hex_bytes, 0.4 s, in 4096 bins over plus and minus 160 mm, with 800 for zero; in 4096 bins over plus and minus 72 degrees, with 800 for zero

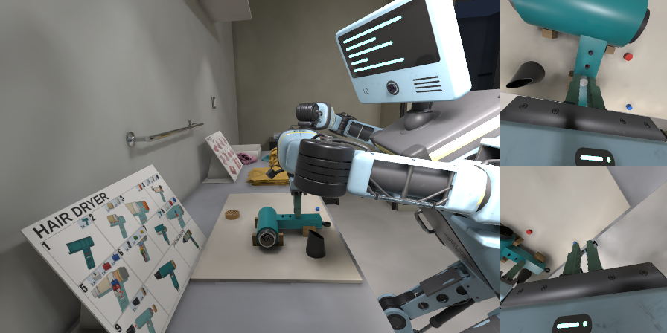R 220 243 993, 0 100 0, 58 0 82, 13. L 135 337 752, -1 100 0, 8 0 100, 14. Base. Camera 424, -1 23 97, 100 5 0

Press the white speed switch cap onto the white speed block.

800800800800800800E188037FF855800800800EFF800800800
